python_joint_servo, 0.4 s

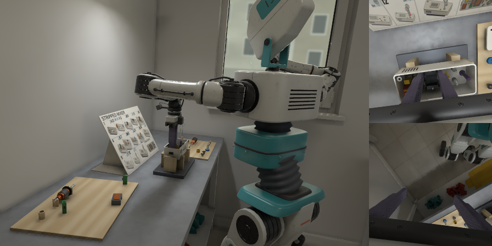R joints 147 73 -121 125 -64 101 -130, 319 -320 309, 0 0 -100, 0 100 0, 128. L joints 93 37 -102 95 -89 79 99, 483 171 110, 0 0 -100, 65 -76 0, 35. Torso joints 371. Base. Camera -560 860 486, 79 -57 -20, -58 -82 6
right.servo_j([2.573, 1.271, -2.120, 2.174, -1.111, 1.765, -2.271])
right.gripper.move(0.128)
left.servo_j([1.617, 0.643, -1.780, 1.665, -1.552, 1.383, 1.729])
left.gripper.move(0.035)
torso.move(0.371)
base.move(0.000, 0.000, 0.000)

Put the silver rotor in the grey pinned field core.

left.servo_j([1.640, 0.648, -1.766, 1.671, -1.532, 1.409, 1.728])
